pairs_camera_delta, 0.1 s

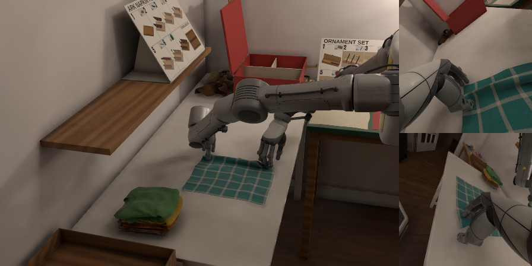R 278 101 1700, 1 91 42, -67 32 -67, 45, tips 14 20 134, 25 81 135, 6 82 135, -11 81 132. L 41 78 1771, 4 88 48, -12 48 -87, 45, tips 14 -20 134, 25 -81 135, 6 -82 135, -11 -82 131. Base. Camera 888, -4 -89 -45

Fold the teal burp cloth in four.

R: position x=-1 y=-3 z=-1 grip=+1 thumb thumb_x=+0 thumb_y=+0 thumb_z=+0 index index_x=+1 index_y=+1 index_z=+0 middle middle_x=+0 middle_y=+0 middle_z=+0 ring ring_x=+0 ring_y=+0 ring_z=+0 | L: position x=-1 y=-3 z=-2 grip=+1 thumb thumb_x=+0 thumb_y=+0 thumb_z=+0 index index_x=+0 index_y=-1 index_z=+0 ring ring_x=+0 ring_y=+0 ring_z=+0 | base forward=+0 left=+0 turn_left=+0.0
